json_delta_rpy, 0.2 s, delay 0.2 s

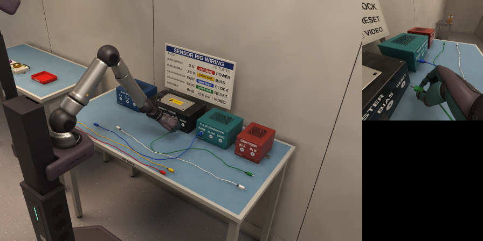R 616 -210 63, 57 4 -82, 5 -100 -1, 2, tips 16 34 124, 16 57 125, 7 45 63, -10 43 56, -22 41 51. Base. Camera -628 -1135 1077, 69 49 -53, 60 -80 3

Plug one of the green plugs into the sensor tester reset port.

{"arm": {"position": {"x": 0.4, "y": 0.0, "z": 0.2}, "rotation": {"roll": -0.2, "pitch": 0.0, "yaw": -0.2}, "grip": 0.00}}
